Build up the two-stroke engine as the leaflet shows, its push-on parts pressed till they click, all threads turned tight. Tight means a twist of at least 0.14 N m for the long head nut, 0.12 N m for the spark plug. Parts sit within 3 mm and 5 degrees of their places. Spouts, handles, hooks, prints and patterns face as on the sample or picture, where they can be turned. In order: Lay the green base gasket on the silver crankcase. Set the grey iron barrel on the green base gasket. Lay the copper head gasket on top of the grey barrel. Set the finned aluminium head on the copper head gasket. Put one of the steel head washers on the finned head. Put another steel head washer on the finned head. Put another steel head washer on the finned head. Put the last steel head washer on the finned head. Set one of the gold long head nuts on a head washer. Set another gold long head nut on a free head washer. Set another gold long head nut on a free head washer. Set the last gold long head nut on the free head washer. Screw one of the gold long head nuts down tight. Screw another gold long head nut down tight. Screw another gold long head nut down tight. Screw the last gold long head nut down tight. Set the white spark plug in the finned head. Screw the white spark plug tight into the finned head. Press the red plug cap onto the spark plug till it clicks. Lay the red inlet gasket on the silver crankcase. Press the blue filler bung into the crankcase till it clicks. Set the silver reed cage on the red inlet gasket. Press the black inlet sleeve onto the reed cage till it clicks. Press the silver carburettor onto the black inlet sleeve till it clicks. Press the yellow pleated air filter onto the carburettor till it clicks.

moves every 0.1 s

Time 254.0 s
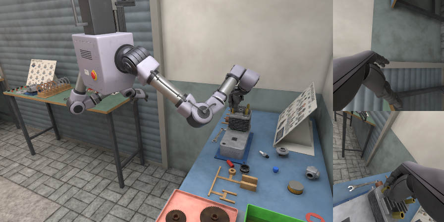C524 R585624519500600500484500599003t513537623i521557625m505554625r488542556l472539551e528599452 L441647623477574563410508457096t515512623i526395624m505394625r484394622l460398603e355620553

R500500500499513500500
R500500500500513500500t511544472i498474487l500501499
R500500500500512500500t510538478i498478489m500481488
R500500500500513501500t510534482i498480491m500483490
R500500500499513501500
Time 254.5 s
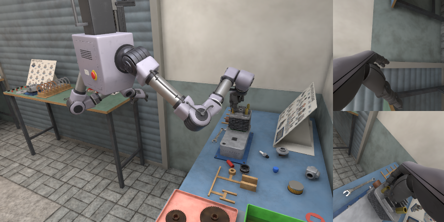C524 R585624519500600500508500600003t512537623i521557625m505554625r488543556l472540550e525599447 L442647623477574563410508457096t515512623i526395624m505394625r484394622l460398603e355620553

R500500500499512500500
R499500500500512500500t511538478i498477489m500481489
R499500500500513500500t513542473i498475487m500479487
R499500500500513500500t514546469i498473485m500477484
R499500500499513500500i498473485
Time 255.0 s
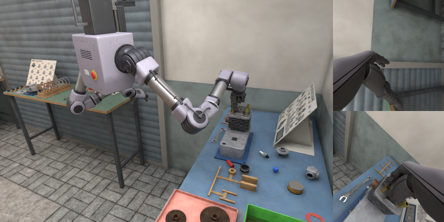C524 R586624519500600500532500595000t511539623i521557625m505545621r488543556l472540550e522601444 L442647623477574563410508457096t515512623i526395624m505394625r484394622l460398603e355620553

R499499502499513500500t515546468i497468483m500488493
R499499502500513499500i497466482m500489494
R499499502500512499500
R499500502500511500500
R500500502500508500500
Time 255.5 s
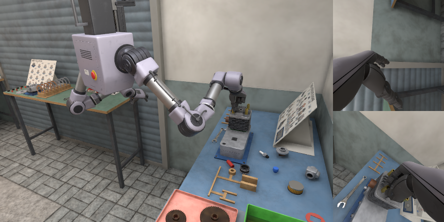C524 R585624519500600500552500585000t510540622i521558626m505544621r488543556l472540550e519604445 L442647623477574563410508457096t515512623i526395624m505394625r484394622l460398603e355620553

R499500502500505500500t517546467i497466480m500491494
R499500502499504500500
R499500502499504500500
R499500502500504500500
R499500502500505500500t518546467m500492495
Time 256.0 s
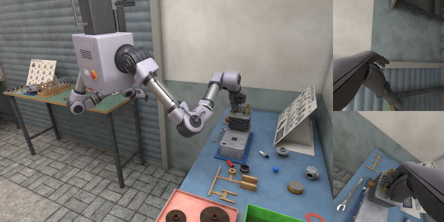C524 R585624519500600500559500581000t510540622i521558626m505544622r488543556l472540550e518606446 L442647623477574563410508457096t515512623i526395624m505394625r484394622l460398603e355620553

R499500502500505500500
R499500502500504500500
R499500502499504500500
R500500501500499500500t518546466i497465479m500493495
hold
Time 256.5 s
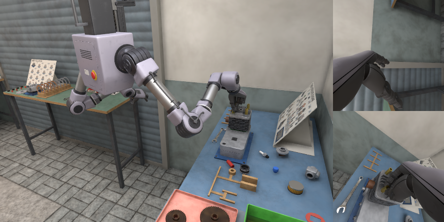C524 R585624519500600500563500578000t511540623i521558626m505544622r488543556l472540550e517606446 L442647623477574563410508457096t515512623i526395624m505394625r484394622l460398603e355620553

Rm500494496
hold
hold
R500500501500507500500t518546466i497463478m500495497
R500500501500513500500
R500500502499515500500i498464479m500496498
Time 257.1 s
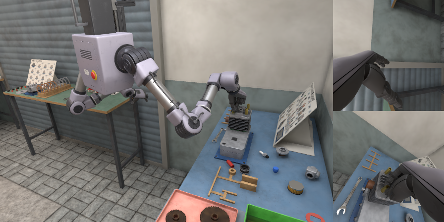C524 R585624518500600501567500574000t512540622i521558626m505544622r488543556l472540550e516608447 L441647623476574563410508457096t515512623i526395624m505394625r484394622l460398603e355620553

R500500502499514500500
R500500502499509500500t519546465i497463477
R500500502500504500500i498464478
hold
hold
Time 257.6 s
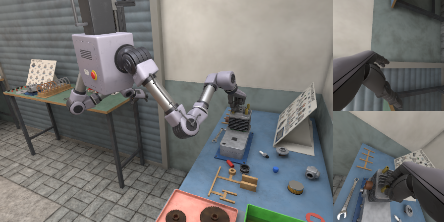C524 R585624518500600501578500563000t512540623i521559626m505543622r488543556l472540550e514611451 L441648622476574563410508457096t515512623i526395624m505394625r484394622l460398603e355620553

Rt515539477i498471486m500497499
R500499502t506514495i499490497m500499500
Rt500499500i500501500m500501500
hold
R500500502t501500500m500501500
Rt501500500i500500499m500502500
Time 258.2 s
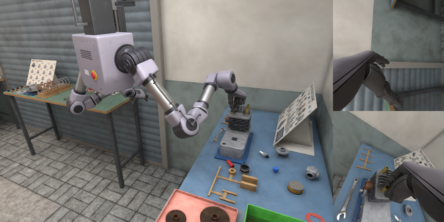C524 R586623518500600501578500562001t512536624i522561627m505544622r488543556l472540550e514611452 L442647623477574563410508457096t515512623i526395624m505394625r484394622l460398603e355620553

Rt501499499i500502499m500504500
Rt501495499i501505499m500511501r500499503l500499503
Rt502493500i501507499m500518503r500499505l501498505
Rt502495501i500504499m500520503r500499505l501498506
Ri500499500m500517502r500499506l500499505
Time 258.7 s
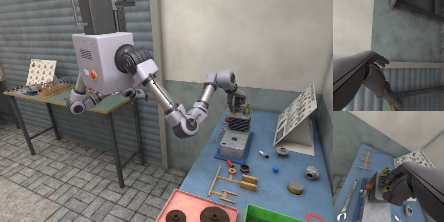C524 R585623519500600501578500562021t514530624i522567625m505564624r488542561l473538556e514611452 L441647623476574563410508457096t515512623i526395624m505394625r484394622l460398603e355620553

Rm500505501r500499505l500499504
Rm500498501r500499504
hold
Rm500497500l500500501
R501494500499499500500
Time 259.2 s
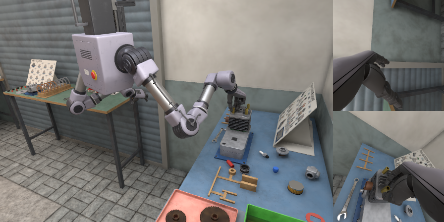C524 R585623519500600500578500562020t515530624i522564625m505564625r489540565l473537559e514611452 L441647623476574563410508457096t515512623i526395624m505394625r484394622l460398603e355620553

R502484500r500500501
R507479502500495500500
R513483504500490500500
R518487506500487500500
R521489507500485500500
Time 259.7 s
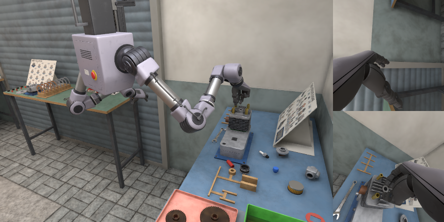C524 R591615521500600500567500574020t515530624i522564625m505564625r489540566l473537559e522606455 L441647623477574563410508457096t515512623i526395624m505394625r484394622l460398603e355620553

R522491507500483500500
R523494507500483500500
R522497507500484500500
R520500507500485499500
R517504507500486499500
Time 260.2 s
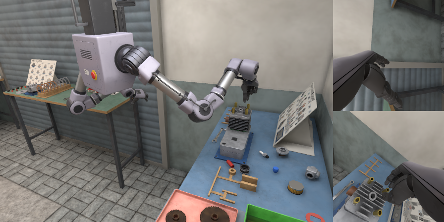C524 R603613525500600499542501591020t515530624i522564625m505564625r489540566l473537560e531600465 L442647623477574563410508457096t515512623i526395624m505394625r484394622l460398603e355620552

R515507505500488500500
R512509504500491500500
R509511503500494499500
R505510501500496499500
hold
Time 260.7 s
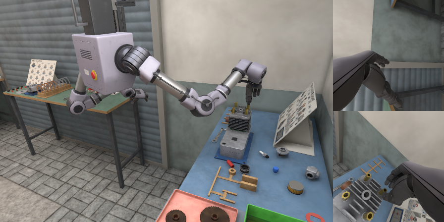C524 R608618526500600500529500596020t515530624i522564625m505564625r489540566l473537560e534597472 L441647623476574563410508457096t515512623i526395624m505394625r484394622l460398603e355620552

R501501500500500500500
hold
hold
hold
R499505500
R499509500
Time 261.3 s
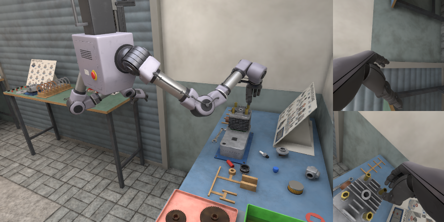C524 R608619526500600500529500596020t515530624i522564625m505564625r489540566l473537560e534597472 L442647623477574563410508457096t515512623i526395624m505394625r484394622l460398603e355620553

R499511500
R499510500
R492507503
R486503504
R486500499
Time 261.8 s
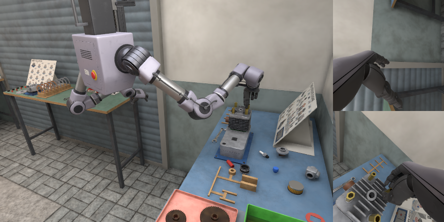C524 R605623528500600500529500596020t515530624i522564625m505564625r489540566l473537560e531601471 L442647623476574563410508457096t515512623i526395624m505394625r484394622l460398603e355620553

R493500490
R516500485
R537499487
R536499500
R517499516i500495499m500497499
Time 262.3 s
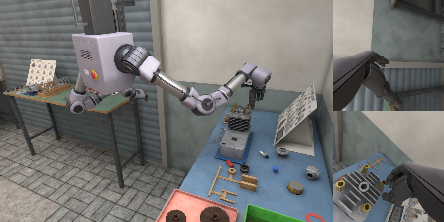C524 R614622524500600500529500596021t515530624i522565626m505565625r489540566l473537560e536595473 L442647623477574563410509457096t515512623i526395624m505394625r484394622l460398603e355620553

R485501523m500499500
R463501518
R467501497
R483501483t508507500
R514500478t502502500
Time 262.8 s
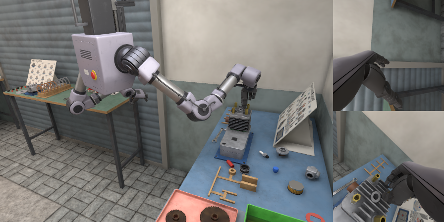C524 R603623526500600499529501596020t515529624i522564625m505564625r489540566l473537560e530601468 L441647623476574563410508457096t515512623i526395624m505394625r484394622l460398603e355620553

R537499484
R535499500m500494498
R518499516
R486500523
R463500517
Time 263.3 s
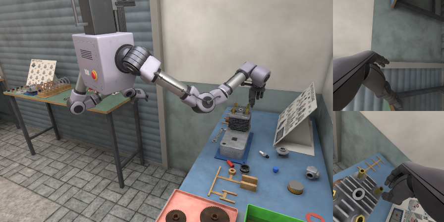C524 R612622529500600500529500596020t513529624i522564625m505563625r489540566l473537560e535597477 L442647623477574563410509457096t515512623i526395624m505394625r484394622l460398603e355620552

R467501497
R482502483t507507500
R515500478t502502500
R538499483t500501500
R535498500
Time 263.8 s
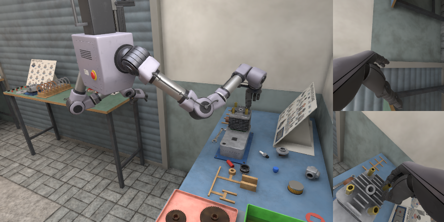C524 R610623524500600500529500596022t516530625i522568626m505565626r489540566l473537560e534597470 L441647623476574563410508457096t515512623i526395624m505394625r484394622l460398603e355620553

R517499516
R485501523
R463501517
R467501497
R482501484t508506499
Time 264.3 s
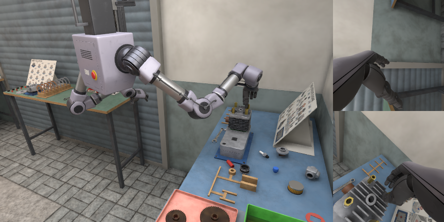C524 R604623529501600499529501596021t513528625i522564625m505563625r489540566l473537560e531601472 L442647623476574563410508457096t515512623i526395624m505394625r484394622l460398603e355620552

R514500478t502502500
R538499483
R536499500
R517499516
R486500523
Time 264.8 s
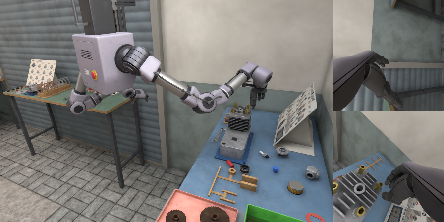C524 R614623526500600500529500596019t515530625i522564625m505564625r489540566l473537560e536595477 L442647622477574563410508457096t515512623i526395624m505394625r484394622l460398603e355620552

R463500517
R466501497
R481502483t508506499
R514500478t502502499
R538499484
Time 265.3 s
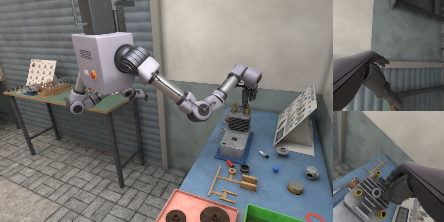C524 R604623525500600500529500596021t516530624i522564625m505567626r489540566l473537560e532600468 L441647623476574563410508457096t515512623i526395624m505394625r484394622l460398603e355620553

R538499499t499500500
R518499516
R485501523
R465501518
R478501500
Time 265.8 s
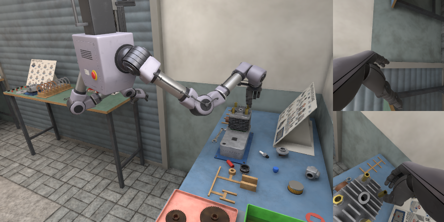C524 R608622530501600499530501596025t509524625i522564625m505563625r489540566l473537560e533599475 L442647623477574563410508457096t515512623i526395624m505394625r484394622l460398603e355620553

R499501489t508507499
R510499488t503503500
Rt501501500
Rt499500500
hold
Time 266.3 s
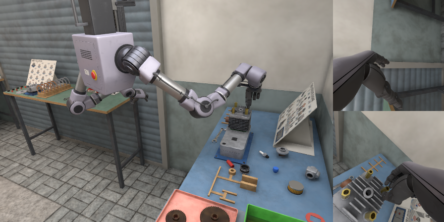C524 R608623526500600500529500596019t516530624i522564625m505563625r489540566l473537560e533599472 L441647623476574563410508457096t515512623i526395624m505394625r484394622l460398603e355620553

hold
hold
R492500503
R485500504
R485501498
